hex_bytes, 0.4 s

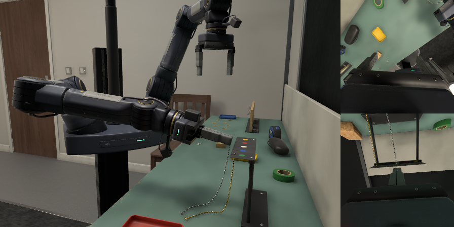R 136 164 575, 92 21 -33, 34 0 94, 1. L 150 5 840, 0 100 0, -91 0 -42, 110. Camera 328, 0 17 99, 100 0 0

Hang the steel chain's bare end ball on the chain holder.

801803815801800800FFF800801800800800801000
